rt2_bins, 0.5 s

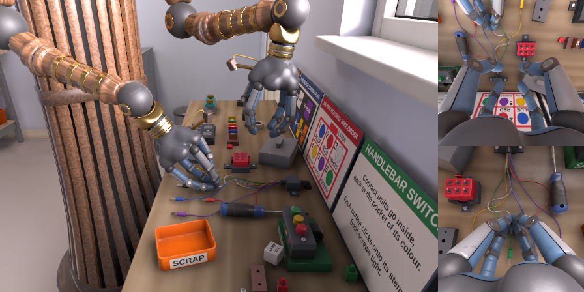R 479 121 843, 36 50 -79, 24 -87 -44, 3, tips 0 -9 182, 13 0 181, 2 13 181, -13 -2 181. L 508 268 974, -10 -14 -99, -98 -15 12, 52, tips 0 36 179, 36 0 178, 0 -36 179, -36 0 179. Base. Camera 1070 -254 1275, -75 51 -43, 57 82 -1

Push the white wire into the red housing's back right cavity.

0 128 128 129 128 128 128 255 128 127 128 128 128 128 128 127 128 129 128 128 129 111 129 105 131 128 187 128 128 128 128 128 128 128 128 128 128 128 128 128 128 128
